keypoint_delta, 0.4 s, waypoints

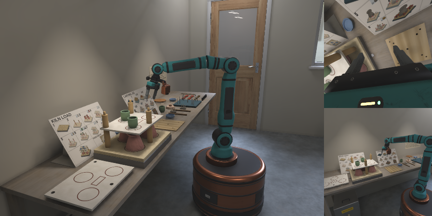R -102 399 1712, -28 96 -4, 57 20 80, 84. Base. Camera 648, -1 27 96, 100 3 0

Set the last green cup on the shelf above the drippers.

R530529660493511541567502469 B500500500
